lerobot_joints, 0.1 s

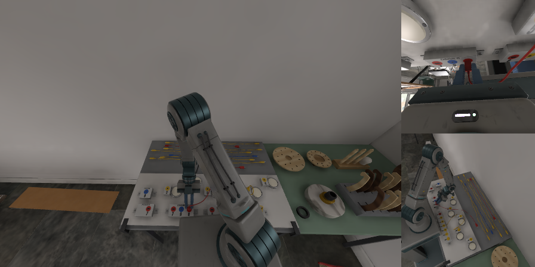R joints -33 43 -7 129 33 51 1, 240 184 67, -67 5 -74, -8 -100 0, 16. Torso joints 569. Base. Camera 5 144 784, 72 -5 -69, -7 -100 0
{"j1.pos": -33.5, "j2.pos": 42.7, "j3.pos": -6.5, "j4.pos": 129.3, "j5.pos": 32.8, "j6.pos": 51.4, "j7.pos": 1.2, "grip.pos": 14, "t1.pos": 568.6, "forward.pos": 0.0, "left.pos": 0.0, "turn_left.pos": 0.0}

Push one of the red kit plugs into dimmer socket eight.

{"j1.pos": -33.4, "j2.pos": 42.6, "j3.pos": -6.4, "j4.pos": 129.3, "j5.pos": 33.0, "j6.pos": 51.4, "j7.pos": 1.0, "grip.pos": 0, "t1.pos": 569.2, "forward.pos": 0.0, "left.pos": 0.0, "turn_left.pos": 0.0}
